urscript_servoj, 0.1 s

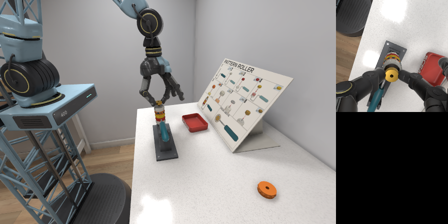R joints 3 14 3 124 -1 41 -31, 566 -1 156, 0 0 -100, 85 52 1, 21, tips 0 -24 176, 30 94 176, 0 21 178, -30 98 175. Torso joints 546. Base. Camera 649 -580 404, -7 88 -47, 100 5 -6
servoj([0.0557, 0.2528, 0.0578, 2.1621, -0.0149, 0.7233, -0.5404])
rq_move(219)
set_thumb([0.000, -0.024, 0.176])
set_index([0.030, 0.094, 0.176])
set_middle([0.000, 0.021, 0.178])
set_ring([-0.030, 0.098, 0.175])
set_torso([0.546])
set_base([0.000, 0.000, 0.0000])

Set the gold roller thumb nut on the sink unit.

servoj([0.1192, 0.2563, 0.1275, 2.1594, -0.0451, 0.7286, -0.9033])
rq_move(244)
set_thumb([0.000, -0.012, 0.172])
set_middle([0.000, 0.002, 0.171])
set_ring([-0.030, 0.098, 0.176])
set_base([0.000, 0.000, -0.0001])
